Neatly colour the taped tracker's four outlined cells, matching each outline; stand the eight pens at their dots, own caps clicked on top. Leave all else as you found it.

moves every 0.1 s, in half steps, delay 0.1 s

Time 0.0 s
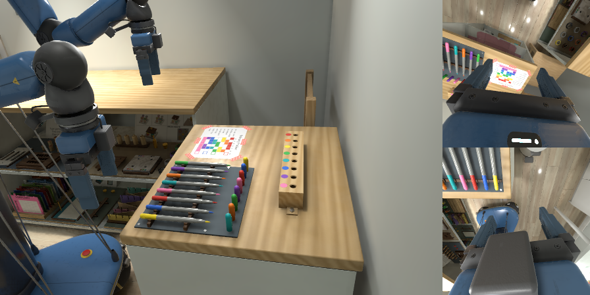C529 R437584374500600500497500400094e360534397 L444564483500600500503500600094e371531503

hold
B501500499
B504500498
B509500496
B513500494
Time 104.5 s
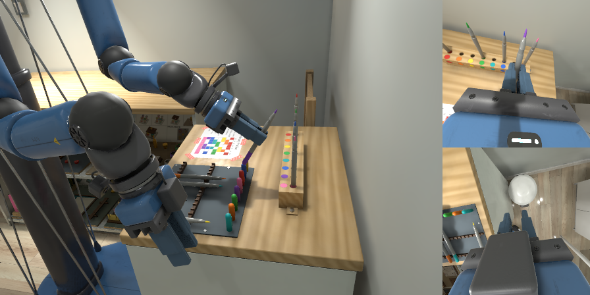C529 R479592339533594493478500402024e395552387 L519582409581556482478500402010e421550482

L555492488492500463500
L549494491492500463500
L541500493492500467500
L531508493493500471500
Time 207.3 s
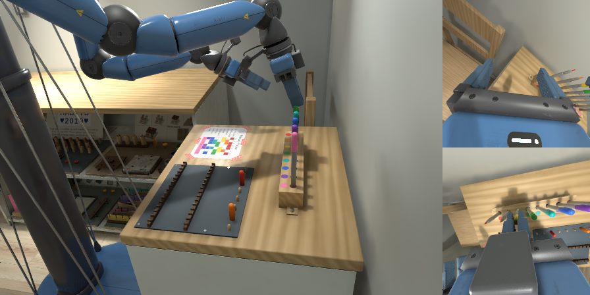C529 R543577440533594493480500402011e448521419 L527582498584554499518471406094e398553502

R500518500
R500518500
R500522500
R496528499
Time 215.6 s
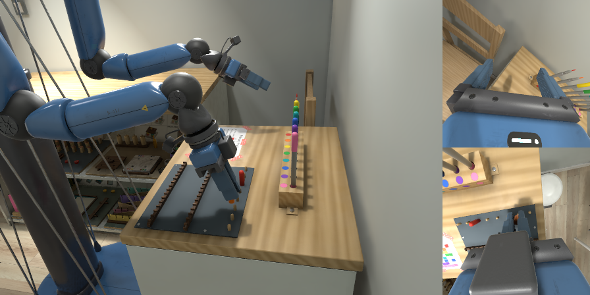C529 R499598385533594492478500402011e399552395 L527582498584554499518471406094e398553502

R529418555
R533426564
R536428570
R537430572
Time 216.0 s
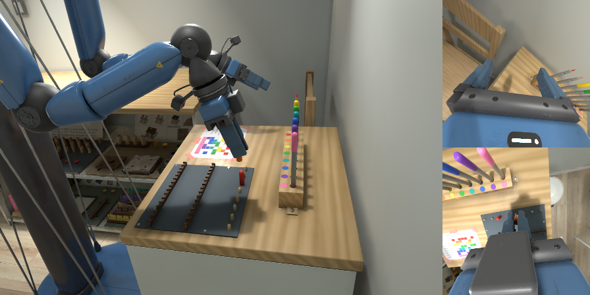C529 R505581398533594492478500402011e408550397 L528582498584554499518471406094e398553502

R537436574
R540444577
R541458583
R544472586
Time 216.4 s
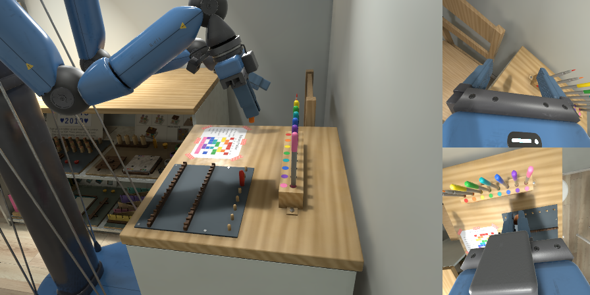C529 R514567415533594492478500402011e421544404 L527582498584554499518471406094e398553502

R547486590
R549494591
R554498586
R561498580
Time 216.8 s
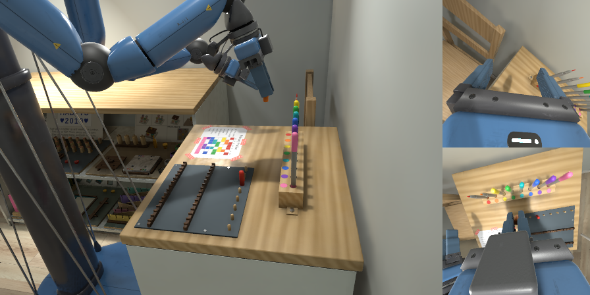C529 R524565435533594492478499402011e432536413 L528582498584554499518471406094e398553502

R567500571
R570500556
R560502531
R545504510
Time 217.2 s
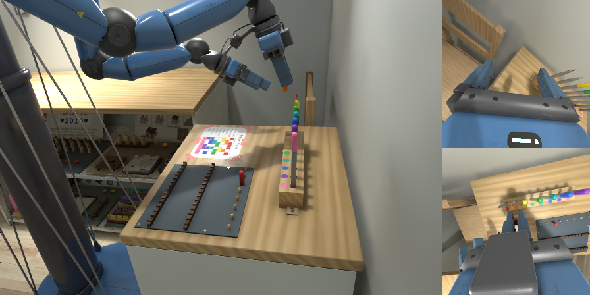C529 R539565449533594492478499402011e445522423 L528582498584554499518471406094e398553502

R528510498
R515512495
R505510495
R502506498
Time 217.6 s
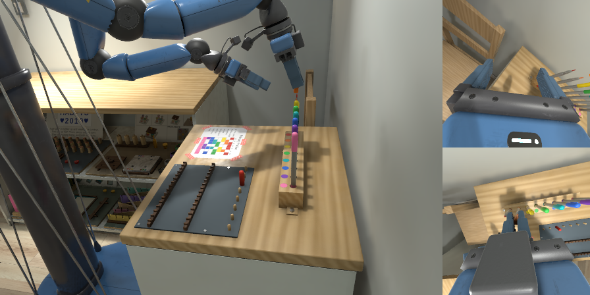C529 R544567449533594492478500402011e451514424 L528582498584554499518471406094e398553502

hold
hold
hold
hold
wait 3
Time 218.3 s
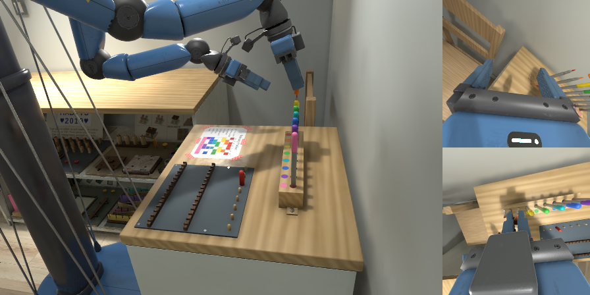C529 R544568449533594492478500402011e451514424 L528582498584554499518471406094e398553502

R500504500
R500512500500502500500
R500516500
R498520500
R498522500
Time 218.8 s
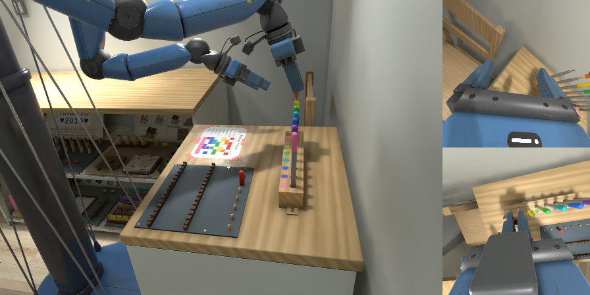C529 R545570449533594492477500403011e451514424 L528582498584554499518471406094e398553502

R500522500
R500516500
R500510500
R500506498
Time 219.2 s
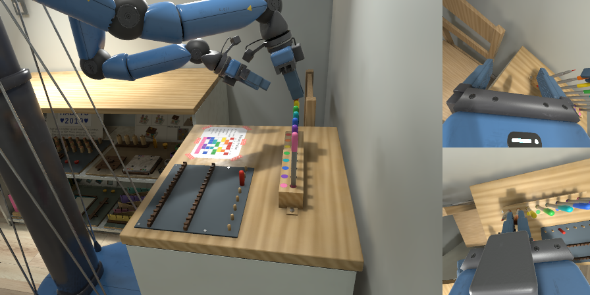C529 R545574449533594492477500403011e451514424 L528582498584554499518471406094e398553502

hold
hold
hold
R498506500
R498514500
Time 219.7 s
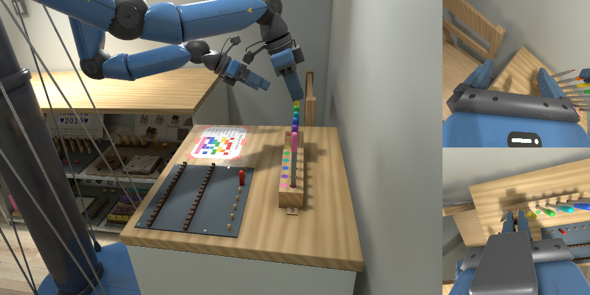C529 R545575449533594492477500403011e451514424 L528582498584554499518471406094e398553502

R500518500
R500518500
R500520500
R500520500
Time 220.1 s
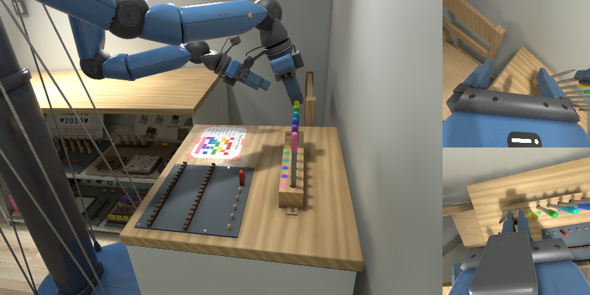C529 R544579449533594492477500403011e451513424 L528582498584554499518471406094e398553502

R496528499
R496532499
R495534497501500504500
R495532497
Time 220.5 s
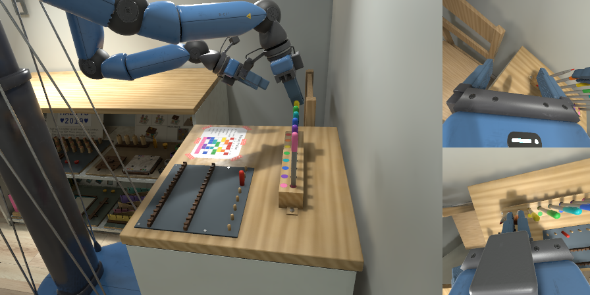C529 R545579450535593492477500403011e452512425 L527581498584554499518471406094e398553502

R495520497
R495510497
R497498497
R498490498
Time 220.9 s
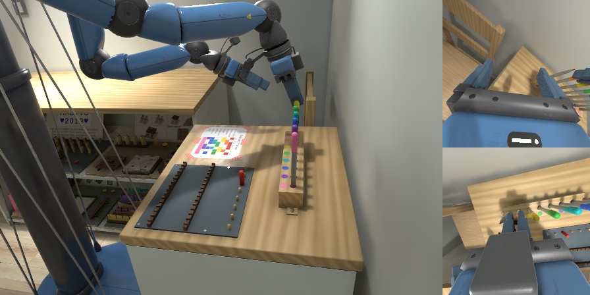C529 R545579449534594492477500403011e452513424 L527582498584554499518471406094e398553502

R500484500
R498486498
hold
hold
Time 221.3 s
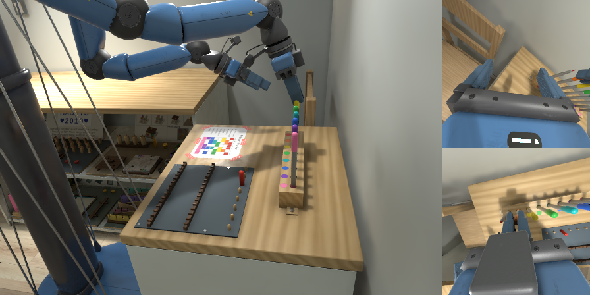C529 R545577449533594493477500403011e451514424 L528582498584554499518471406094e398553502

hold
hold
hold
hold
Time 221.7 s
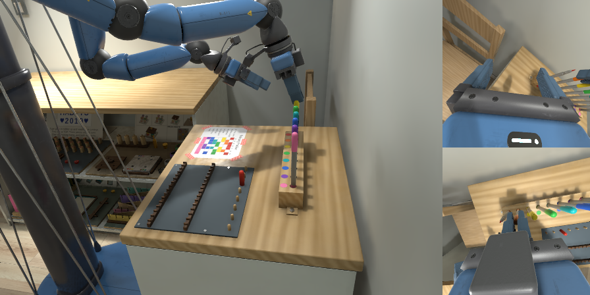C529 R545577449533594493477500403011e451514424 L528582498584554499518471406094e398553502

R498504500
R498510500
R500510500
R500508500500500500513
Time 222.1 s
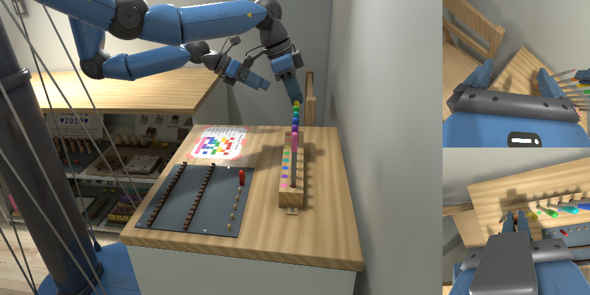C529 R544579449533594493477500403011e451514424 L527582498584554499518471406094e398553502

hold
hold
hold
hold
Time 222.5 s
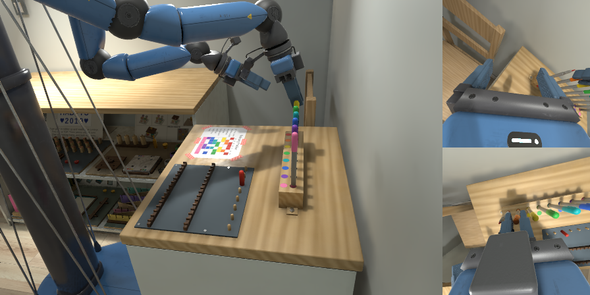C529 R545579449533594493477500403024e451514424 L528582498584554499518471406094e398553502

hold
hold
hold
hold
R492496502
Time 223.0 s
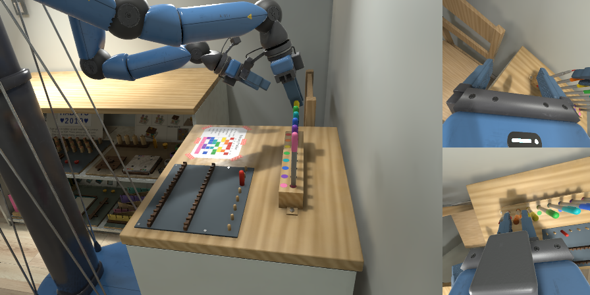C529 R544579449533594493477500403024e451513424 L528582498584554499518471406094e398553502

R482494504
R465490508
R449484510
R442488499
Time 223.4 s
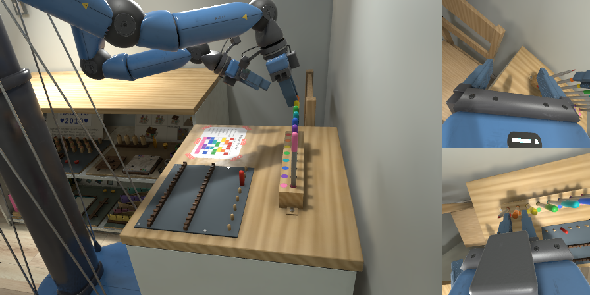C529 R540578450533594493477500403024e447519424 L528582498584554499518471406094e398553502

R442496480500500498500
R442514454499500496500
R441530431499500494500
R441542421499500494500
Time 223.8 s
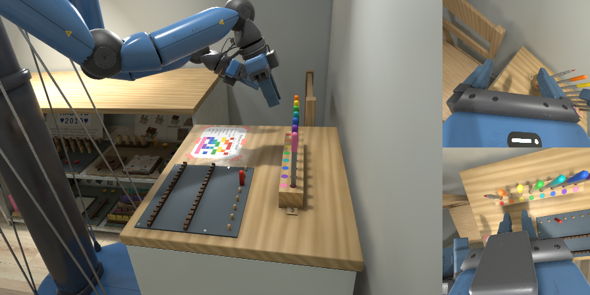C529 R528577446535593492478501403024e434533419 L527582498584554499518471406094e398553502

R444550423497500495500
R444554425497500495500
R444554426499500494500
R448554434499500494500
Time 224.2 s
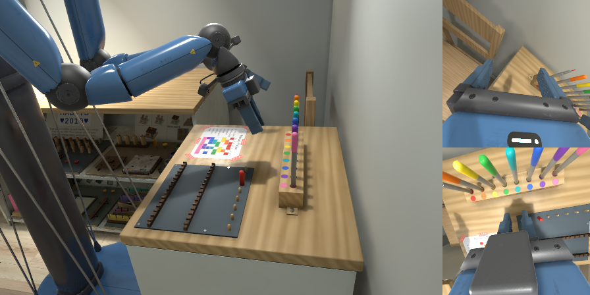C529 R515588428539592491478500403024e417545408 L528582498584554499518471406094e398553502

R456554442499500494500
R473548461
R485540481
R494524493
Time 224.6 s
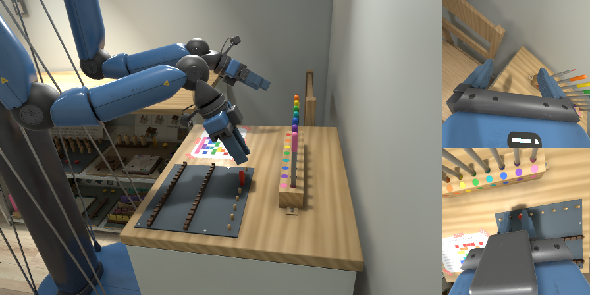C529 R506598417543590491478501402024e403551402 L527582498584554499518471406094e398553502

R500510500
R500504502
hold
hold
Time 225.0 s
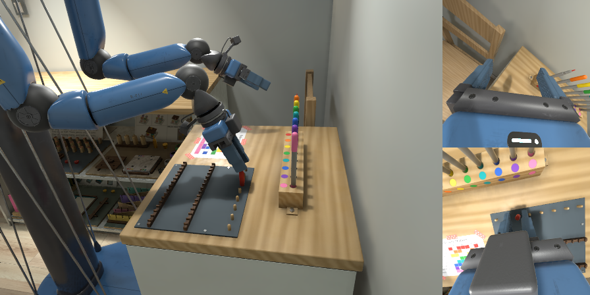C529 R505603415543590491478501402024e402551401 L528582498584554499518471406094e398553502

hold
hold
hold
hold
R502508498
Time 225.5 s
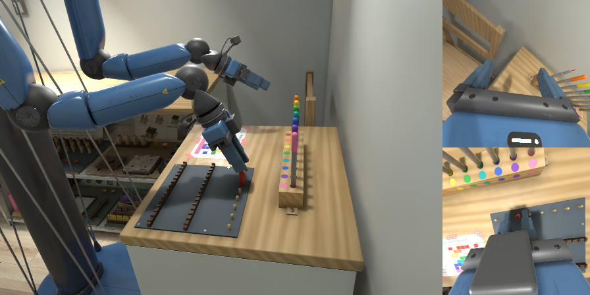C529 R505603415543590491478501402024e402551401 L528582498584554499518471406094e398553502

R503518497
R502530498
R500538500
R500532500
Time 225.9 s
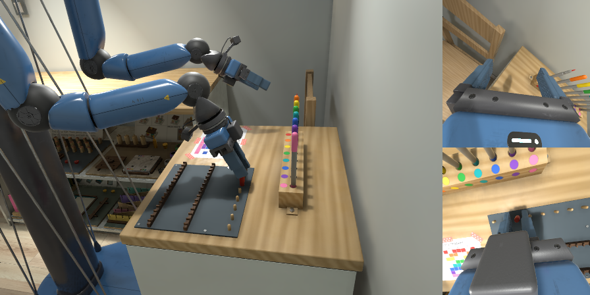C529 R505608415543590491478501402024e403551402 L527582498584554499518471406094e398553502

R500518500
hold
hold
R498500500500500500476
hold
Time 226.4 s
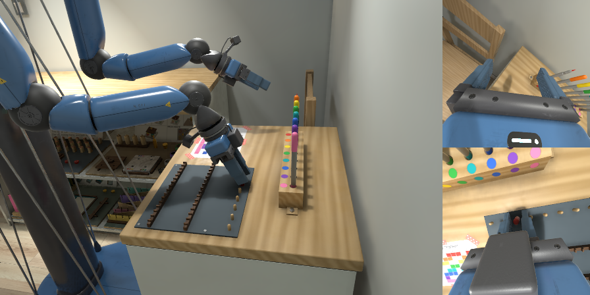C529 R505612415543590491478501403024e403551402 L527582498584554499518471406094e398553502

R500500500
hold
hold
hold
hold
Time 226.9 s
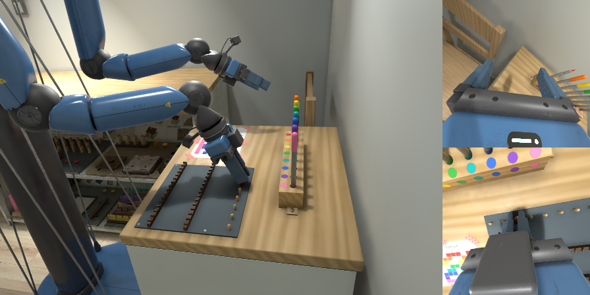C529 R505612415543590491478501402011e403551402 L528582498584554499518471406094e398553502

hold
R500488500
R500472500
R500444502
R504420507
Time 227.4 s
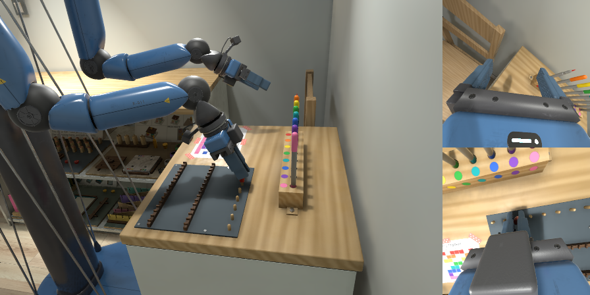C529 R505608415543590491478501402011e403551402 L528582498584554499518471406094e398553502

R515410523500498500500
R525410539498496500500
R534416552498496500500
R540422561500494500500
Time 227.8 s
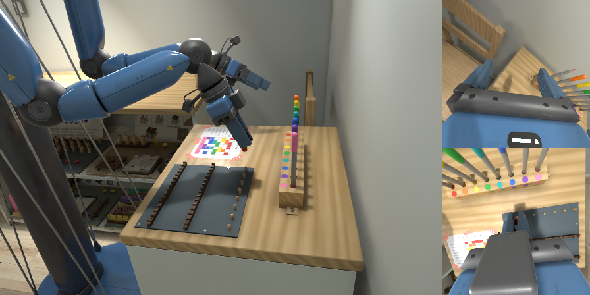C529 R509588421543590491480500402011e407550404 L527582498584554499518471406094e398553502

R544424566
R544428568500496500500
R545436570500494500500
R549444573500494500500
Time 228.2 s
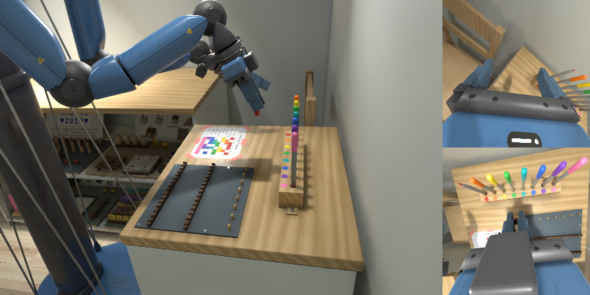C529 R519572436543590492483500401011e421543411 L528582498584554499518471406094e398553502

R560462577500494500500
R569478577500494500500
R576490565502494500500
R577496552502494500500
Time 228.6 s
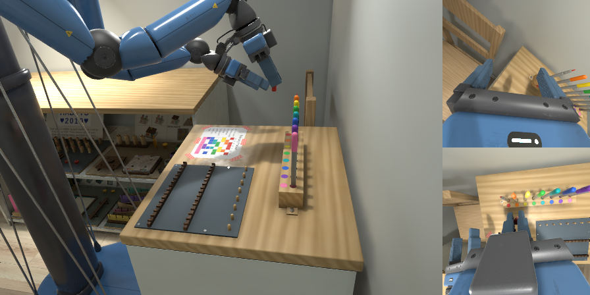C529 R533564453543590494488499401011e435531422 L527582498584554499518471406094e398553502

R564502531500494500500
R547504510500494498500
R530510497
R515514495
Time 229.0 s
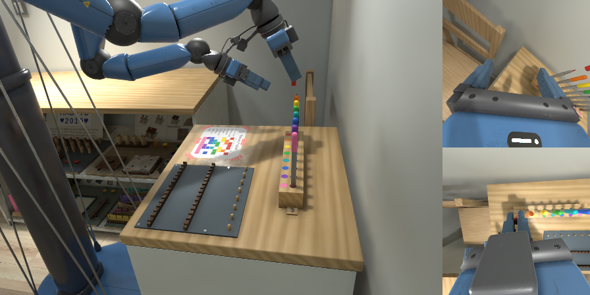C529 R545565459543590495491499400011e447517427 L528582498584554499518471406094e398553502

R505512497
R502508500
hold
hold
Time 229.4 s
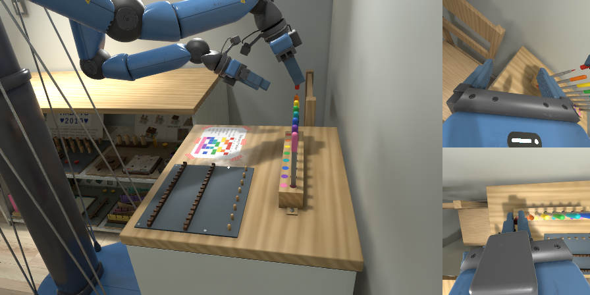C529 R547567458544590496492499400011e449515427 L527582498584554499518471406094e398553502

hold
hold
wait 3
R498506500502502502500
R498514500
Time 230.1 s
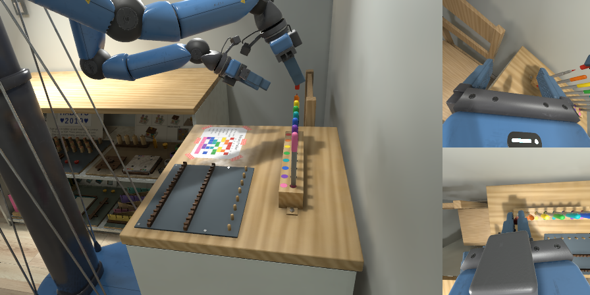C529 R547567458544590496492500400011e449515427 L528582498584554499518471406094e398553502

R500518500
R500520500
R500520500
R500520500
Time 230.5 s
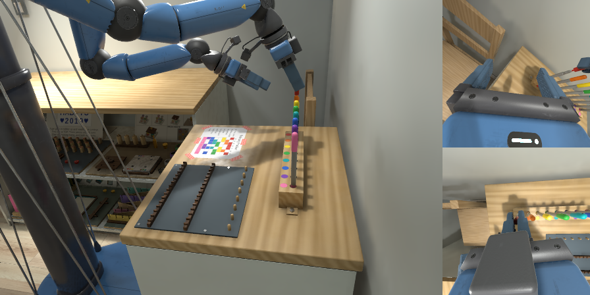C529 R547572458543590496491500400011e449515427 L528582498584554499518471406094e398553502

R500516500
R500510500
R498506498
hold
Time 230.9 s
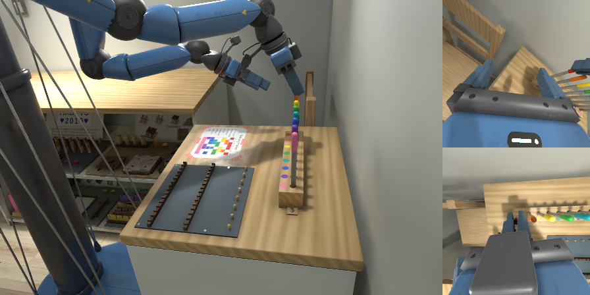C529 R547575458543590496491500400011e449514427 L528582498584554499518471406094e398553502

R500498500
hold
R500500500
R500508500
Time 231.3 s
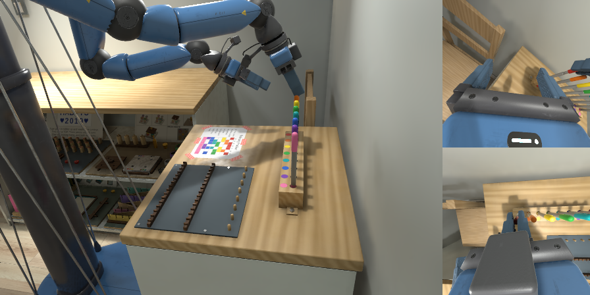C529 R547575458543590496491500400011e449515427 L528582498584554499518471406094e398553502

R500514500
R500516500
R500518500
R500520500
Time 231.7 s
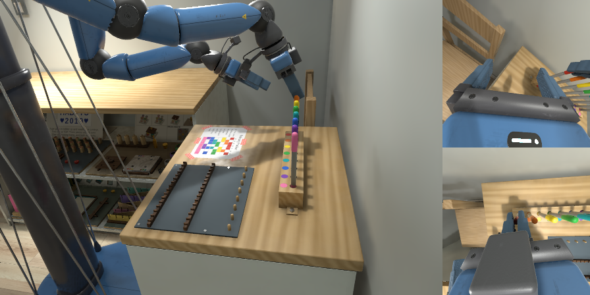C529 R547578458543590496491500400011e450514427 L528582498584554499518471406094e398553502

R498520500
R496528499
R495532497
R495534497
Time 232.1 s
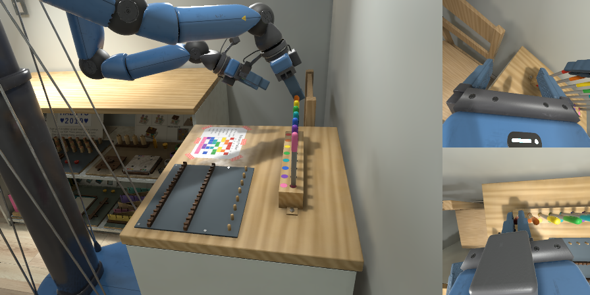C529 R547579458545589496491501400011e451512428 L527581498584554499518471406094e398553502

R495532497
R497522497
R497512497
R497500497
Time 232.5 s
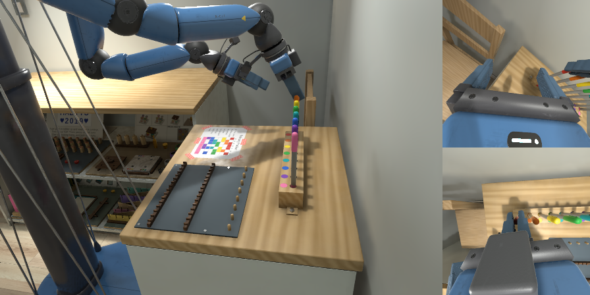C529 R547579458544590496491500400011e450512428 L527582498584554499518471406094e398553502

R495492497
R498486498
R498486500
R498492500
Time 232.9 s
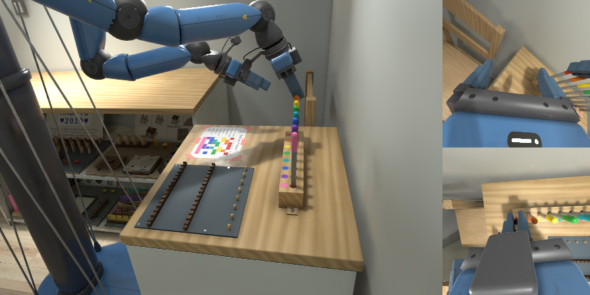C529 R547578458543590496491500400011e449514427 L528582498584554499518471406094e398554502

hold
hold
hold
hold
